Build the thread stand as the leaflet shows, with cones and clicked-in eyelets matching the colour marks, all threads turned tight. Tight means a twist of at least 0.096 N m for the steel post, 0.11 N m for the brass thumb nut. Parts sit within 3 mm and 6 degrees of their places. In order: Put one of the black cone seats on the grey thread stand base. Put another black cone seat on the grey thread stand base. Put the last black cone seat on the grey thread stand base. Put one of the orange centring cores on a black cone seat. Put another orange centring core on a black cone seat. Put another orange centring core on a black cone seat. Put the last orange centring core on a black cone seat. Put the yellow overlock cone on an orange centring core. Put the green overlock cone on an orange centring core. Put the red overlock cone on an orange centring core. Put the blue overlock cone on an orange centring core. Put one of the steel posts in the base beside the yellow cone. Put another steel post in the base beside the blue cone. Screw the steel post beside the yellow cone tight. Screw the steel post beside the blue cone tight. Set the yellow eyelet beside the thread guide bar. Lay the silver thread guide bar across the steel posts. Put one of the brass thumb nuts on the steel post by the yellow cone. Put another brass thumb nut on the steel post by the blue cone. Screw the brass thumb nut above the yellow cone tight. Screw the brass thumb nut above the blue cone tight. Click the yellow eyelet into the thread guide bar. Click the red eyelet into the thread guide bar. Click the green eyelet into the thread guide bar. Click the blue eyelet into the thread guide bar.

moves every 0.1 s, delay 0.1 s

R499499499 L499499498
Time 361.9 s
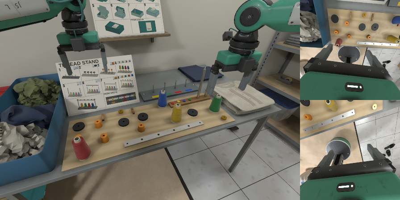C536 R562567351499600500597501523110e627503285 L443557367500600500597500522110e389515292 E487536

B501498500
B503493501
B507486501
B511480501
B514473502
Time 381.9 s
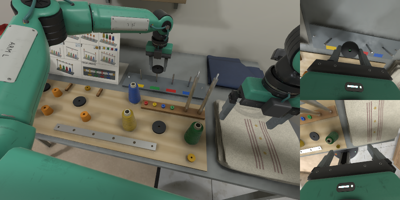C550 R563586301500600500598500479110e650527257 L509612392500600500598500479056e432539346 E515550

hold
hold
L500500498
hold
L500500499
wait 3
L500503498
L499505498e491502499
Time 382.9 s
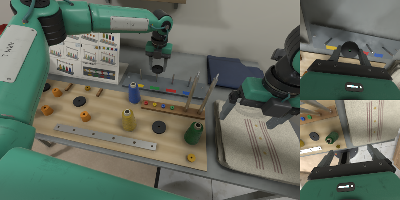C550 R563586301500600500598500479110e650527257 L508612392500600500598500479056e432540346 E515550

L499508498e492504500
L500512498e491507500
L501520499e493512501
L501527499e495516502
L501530499e495517502
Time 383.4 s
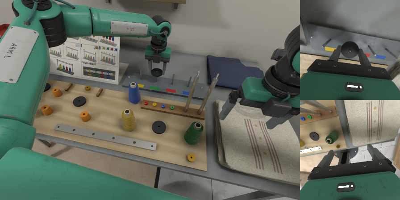C550 R563586301500600500598500479110e650527257 L508620391500600500598500479056e432543347 E515550

L500528499
L500521499
L501513499500500500514
L501506499
hold
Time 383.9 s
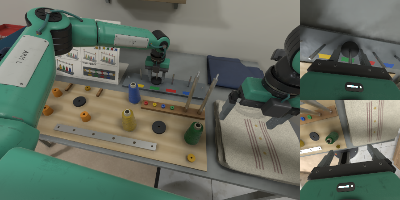C550 R563586301500600500598500479110e650527257 L508631391500600500598500479058e433548348 E515550

hold
hold
hold
L500494499
L499486499
L497475497
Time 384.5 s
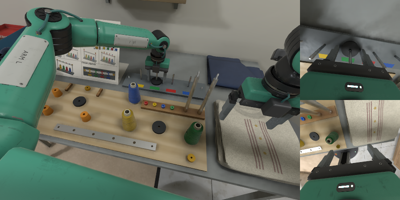C550 R563586301500600500598500479110e650527257 L507629391500600500598500479070e432547347 E515550

L493466496
L489463494
L485465493e473483492
L477477490e468487491
L468489486500500500500e458495489
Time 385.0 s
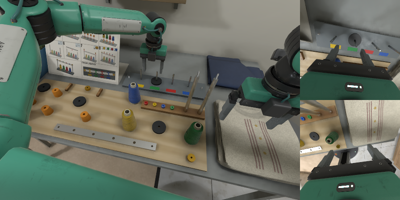C550 R563586301500600500598500479110e650527257 L499611388500600500598500479070e422537344 E515550

L460499483e451500486
L455504482e448503483
L453506481e446506480
L453507480e449507478
L453507480
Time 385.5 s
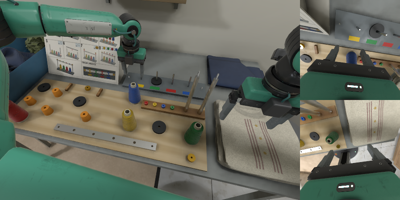C550 R563586301500600500598500479110e650527257 L475613379500600501598500479070e398537335 E515550

L453507481
L453507481
L452507480
L452506480e454513462
L453506480e457514460
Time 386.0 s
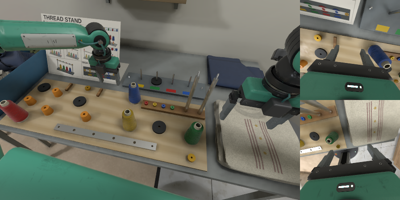C550 R563586301500600500598500479110e650527257 L448617368500600500598500479070e374542319 E515550

L454507481e461516459
L453507481
L456506482
L461507484
L470509487
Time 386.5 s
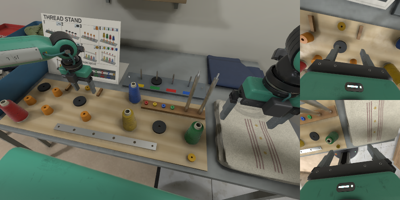C550 R564586301500600500598500479110e650527257 L425620359501600500598499479070e359549302 E515550

L479511491
L488511494
L494509496
L499506498
hold
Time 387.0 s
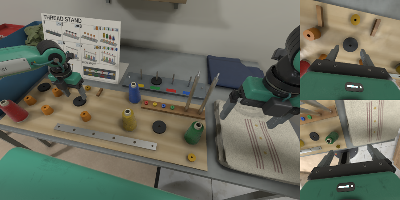C550 R564586301500600500598500479110e650527257 L416625356500600500598500479070e353554292 E515550

hold
L501500499
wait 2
L501505499
L502510499
L502514500
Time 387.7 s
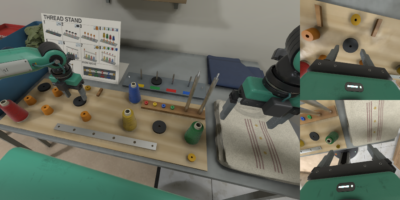C550 R564586301500600500598500479110e650527257 L416628356500600500598500479070e353555292 E515550

L502516500
L501514499
L501509499
hold
hold
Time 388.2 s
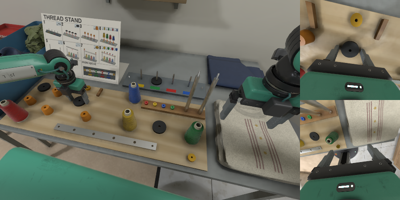C550 R564586301500600500598500479110e650527257 L416633356500600500598500479070e354555294 E515550

L501500499500500500477
hold
hold
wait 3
L502494499
L505487501
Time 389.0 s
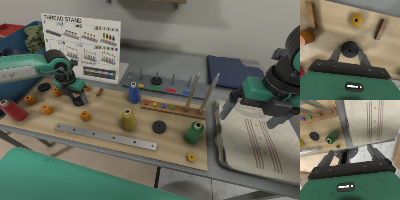C550 R564586301500600500598500479110e650527257 L416633356500600500598500479055e354555294 E515550

L514481506
L524479511
L534481517
L542485522
L546488524
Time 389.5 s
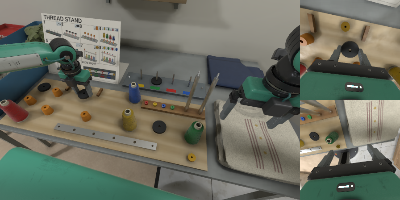C550 R564586301500600500598500479110e650527257 L428623363500600500598500479055e363549307 E515550

L547489523
L547489523
L546489523
L546489524
L546489524
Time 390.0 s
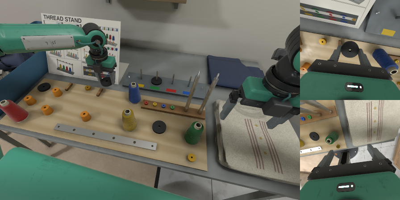C550 R564586301500600500598500479110e650527257 L451617375500600500598500479055e379543324 E515550

L546488523e535495523
L545489523e537494521
L543490522
L539492520
L532496516
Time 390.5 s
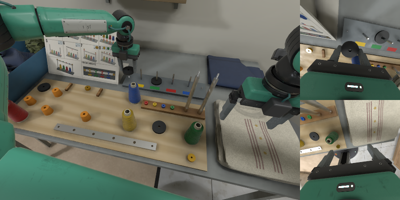C550 R563586301500600500598500479110e650527257 L477611390500600499598500479055e406539340 E515550

L525500512
L517503507
L510505504
L505504501
hold
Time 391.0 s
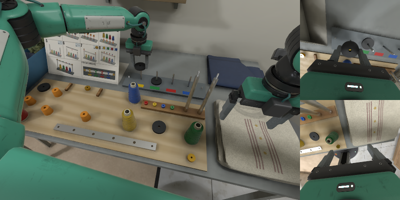C550 R563586301500600500598500479110e650527257 L487612396500600500598500479055e415541343 E515550

hold
hold
hold
L501503499
L501505499
L501509498
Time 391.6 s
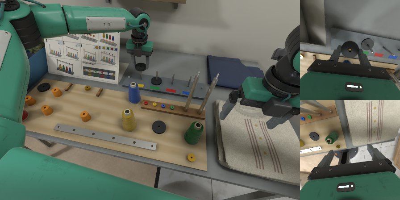C550 R563586301500600500598500479110e650527257 L487613396500600500598500479055e415541343 E515550

L501512498
L500520499
L501528499
L501530499e497513501
L501528499e497514501
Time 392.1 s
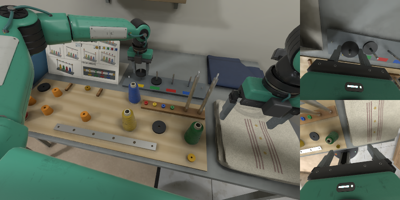C550 R563586301500600500598500479110e650527257 L487623395500600500598500479055e416545344 E515550

L501520499e497513501
L501514498500500500515
hold
L500502499
hold
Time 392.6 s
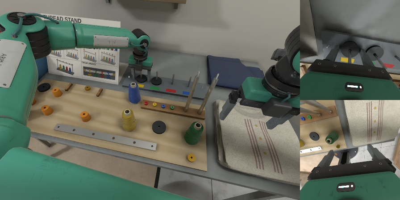C550 R563586301500600500598500479110e650527257 L487632395500600500598500479070e417549345 E515550

hold
hold
L501493499
L500485498
L497474498501499500500
L493465498501498500500
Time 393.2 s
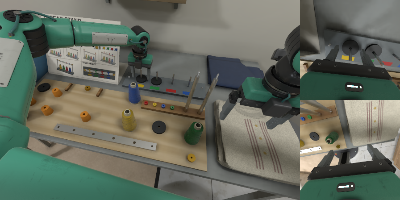C550 R563586301500600500598500479110e650527256 L487625395500600500598500480070e415546344 E515550

L488458497500497500500
L481458497499496500500
L470466495500494500500e468486485
L459478493500492500500
L453492492500491500500
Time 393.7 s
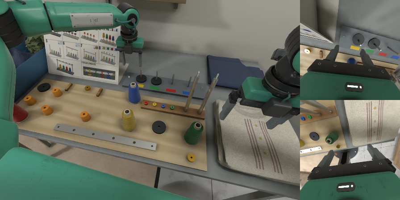C550 R563586301500600500598500479110e650527257 L472606393500600501599500490070e401537337 E515550

L449502492500491501500
L449507492499491501500
L450508492499491500500e460509475
L449508492500492500500e461510473
L449507492500493501500e463512472
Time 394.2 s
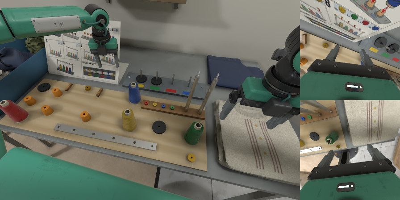C550 R563586301500600500598500479110e650527256 L447609390500600500600500505070e385540327 E515550

L449508492500493501500e466514472
L450508492500493500500e469514472
L449508492500494500500e471513471
L449507492500495501500e474514472
L449507492500495501500e476512471
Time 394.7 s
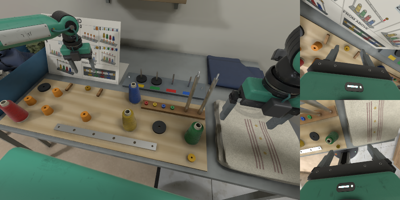C550 R564586301500600500598500479110e650527257 L418613386500600500598500518070e367545313 E515550

L449508493500496500500
L450507493500497500500
L450507492500497500500
L449508491500497501500
L449508492500498501500
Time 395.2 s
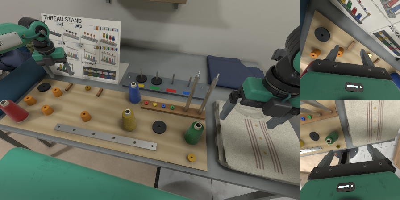C550 R564586301500600500598500479110e651527257 L387618382500600500597500525070e355553295 E515550

L453507493500498500500
L459507493
L467510494
L477512496
L486511497500500501500
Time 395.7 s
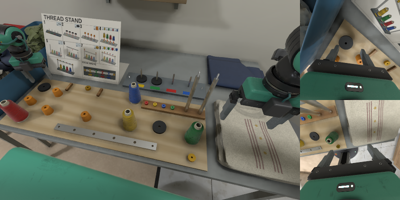C550 R564586301500600500598500479110e651527257 L367622379501600500596499527070e351556288 E515550

L494508497
L499505498
hold
L501501499
hold
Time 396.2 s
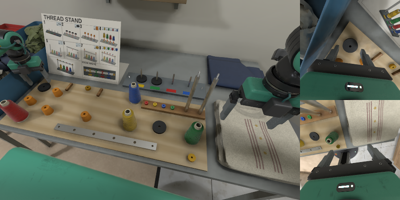C550 R564586301500600500598500479110e651527257 L363626379500600500596500527070e351557287 E515550

hold
hold
hold
L502499498
L503499498
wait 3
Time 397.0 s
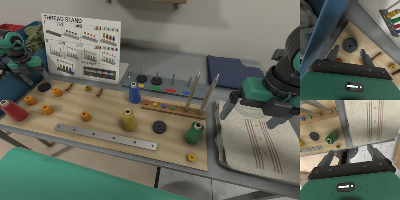C550 R564586301500600500598500479110e651527257 L364625379500600500596500527070e351557287 E515550

L502505498
L502510498
L502514498
L502515499
L502513498
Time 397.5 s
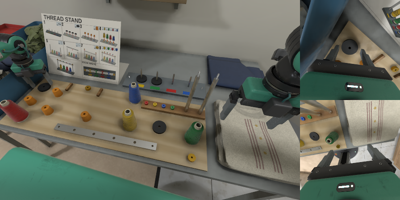C550 R564586301500600500598500479110e651527257 L364630379500600500596500527070e351558287 E515550

L502508498
L501503498
L501501499
hold
L501500498500500500477
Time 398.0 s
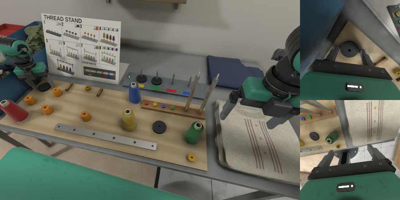C550 R564586301500600500598500479110e651527257 L364634379500600500596500527070e351558288 E515550

hold
hold
L502499499
hold
hold
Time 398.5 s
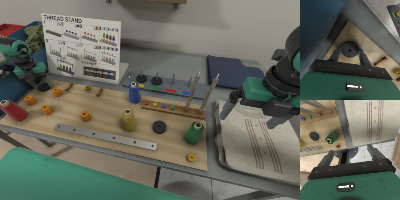C550 R564586301500600500598500479110e651527257 L364633379500600500596500527057e351558288 E515550

L501500498
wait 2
R496499501 L503493498
R489498504500500501500 L506486499
R479504508 L514479499500501500500
R471512511 L525476500500502500500e504494507
R464517514 L539479501500503500500e506492512
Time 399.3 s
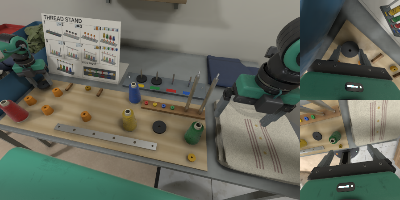C550 R557587304500600500598500479110e644525267 L368627379500600500597500526057e351557288 E515550

R459520517501500500481 L549485501500504500500e508491516
R457523517 L553490501500505500500
R457522516500499500464 L554493501500505499500
R457522516e446501549 L555494500499504499500
R458524516501500501500e445504544 L554494501500504500500
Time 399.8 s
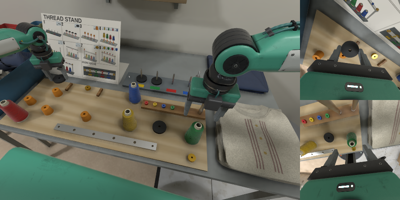C550 R536597312500600499598500480071e628525286 L392620380500600501598500519057e355553296 E515550

R462529515e447510539 L554495501500505500500
R466534514 L554495501500505499500
R471536512 L555494501500504499500
R478535509 L554494501500504500500
R485531505 L554494501500505500500e523491525
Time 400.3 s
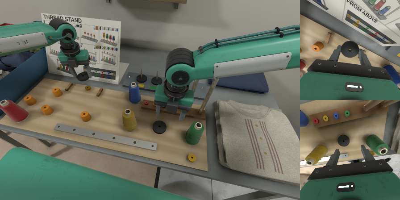C550 R514615321500600500598500480070e605534305 L425617382500600500600500510057e369546313 E515550

R491526503 L554494501500505500500e525492525
R495519501 L553494501500504500500e526494524
R498512500 L554495501500504499500e528495523
R500506500 L554494501500504499500
R501503499 L554494501500505500500
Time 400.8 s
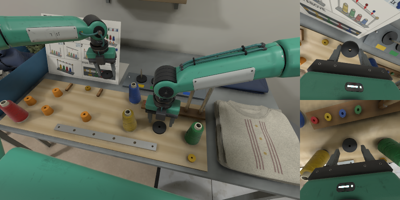C550 R509626322499600500598501480070e600539308 L454614383500600500600500501057e387540329 E515550

L553495501500505500500
L553495501501504499500e532498518
L553495502501504499500e534498517
L553495502500505500500e536500516
L554497501500505500500e537502514
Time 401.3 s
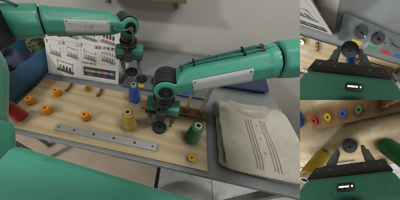C550 R509626322499600500598501480070e600539308 L483611384500600500600500492057e410538340 E515550

L554498501500504500500
L554498501501504500500
L553497501501504499500
L550498501500504499500
L545499501500504500500
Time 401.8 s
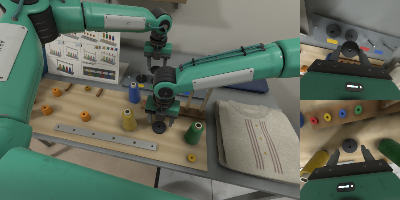C550 R509626322499600500598501480070e600539308 L512609386500600500599500484057e435539346 E515550

L537502501501503500500e526504502
L529505500501502500500
L518506500500502500500
L510507500
L505505500
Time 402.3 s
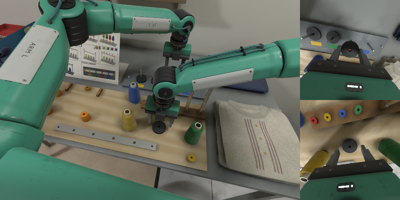C550 R508626322499600500598501480070e599539308 L528611387500600499598500479057e449541347 E515550

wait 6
L500501499
hold
L500501499
hold
hold
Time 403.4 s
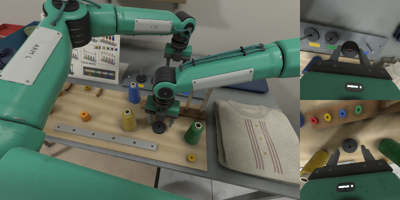C550 R509626322499600500598501480070e599539308 L528612387500600500598500479057e449541347 E515550

R501505499 L501503498
R500510498 L501505498
R500515498 L500509499
R501517498 L500512499
R501514498 L501520499
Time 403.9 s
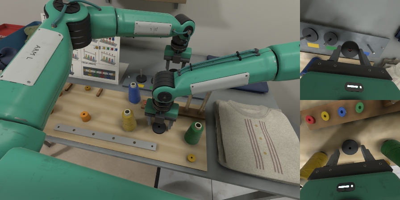C550 R508632322499600500598501480070e598543309 L528616387500600500598500479057e449543347 E515550

R501509499500500500477e484504506 L501528499
R501505500 L501530499
R501502499 L501528499
L501521499
L501514499501500500513
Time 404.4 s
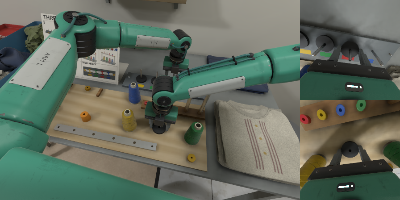C550 R508634322499600500598501480054e598543310 L528630387500600500598500479057e450551348 E515550

L500507499
R501501499500500500490
L501500498
hold
hold
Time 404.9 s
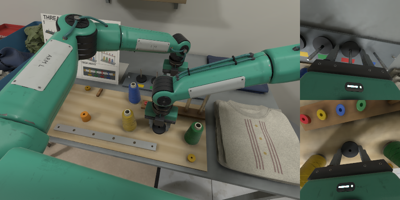C550 R508634322499600500598501480052e598543310 L528632386500600500598500479070e450552348 E515550

hold
hold
L501493499
L500484499
L496472499
L492463498e479479498
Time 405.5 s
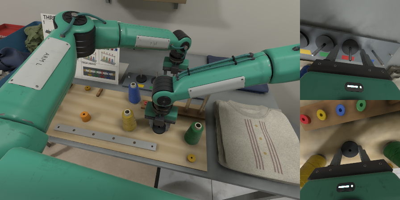C550 R508634322499600500598501480052e597543310 L528625386500600500598500479070e449548348 E515550

L487461497500499500500
L482465495
L470478493500498500500
L458491491500497500500
L450499490499497500500
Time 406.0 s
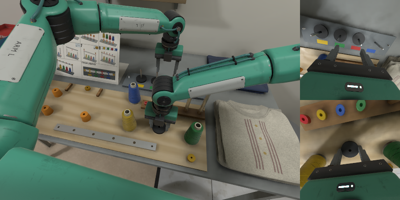C550 R508634322499600500598501480052e597543310 L513610384500600501598500483070e432538346 E515550

R501501499 L447501489499497500500e439498488
L447502488500496501500e441499485
R502500499 L447502488500496501500e442502482
R501494500 L447502489499497500500e442505479
R500487504 L446502489499497500500e443507476
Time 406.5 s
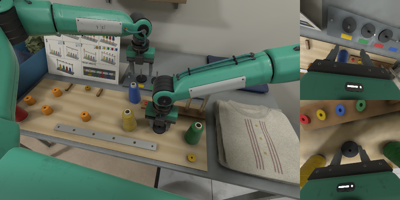C550 R509634322499600500598501480052e598543310 L486610378500600500599500488070e410536340 E515550

R499479514 L446502488500497501500e445508473
R498474526 L447503488500496501497e449510471
R499475537 L447502489500496501500e449511467
R501478545 L447502489500497500495e451513464
R506480549 L447502489500497500500
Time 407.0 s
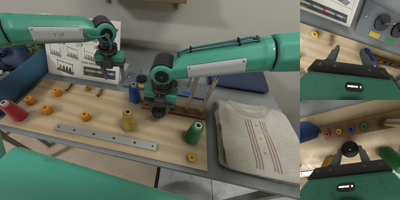C550 R508620339500600500598500480052e597538309 L453612372501600501600499495062e379540322 E515550

R510481549 L447502489500497501496
R517482548e482500506 L447502488499497501500
R523484546 L446502488499496501496
R531484542 L446502488500496500500
R537485537 L447502489500497500500
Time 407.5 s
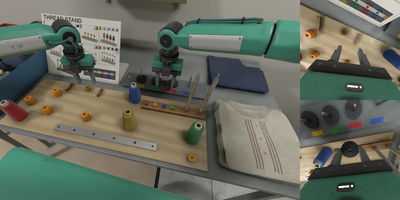C550 R516611363500600499598500480052e596539310 L426613366500600500600500501054e363547306 E515550

R542486532e496499501 L447502488500497501500
R545489527 L447502488500496501500
R546497522 L447501489500496501500
R544507516 L446501489500497501500
R536513511 L447502489500497500500
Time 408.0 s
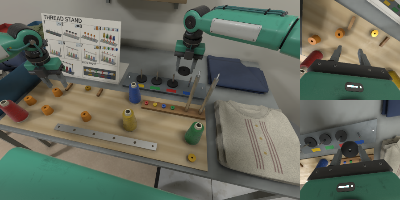C550 R541607380500600500598500480052e605541307 L393614360500600500600500508054e348559279 E515550

R528514507 L448502489500496500500
R517513503e492505504 L449502489500497501500e495516472
R510510500 L454503489500497501500
R504506499 L463506492
R502503499 L472509493500498501500
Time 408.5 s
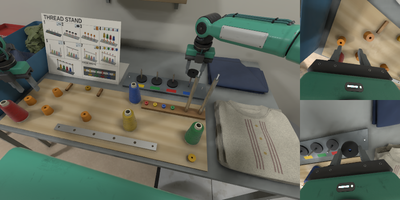C550 R550613383500600500598500480052e608544306 L366616355501600500599499514054e345567264 E515550

L483509496
L493509497
L498506498500500500500
L501502499
hold
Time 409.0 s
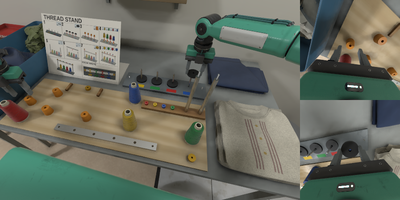C550 R550613383500600500598500480052e608544306 L361620354500600500599500515054e345568262 E515550

L502500499
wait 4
L502499499
hold
hold
hold
R500502498 L502508499
R498503497 L502516499
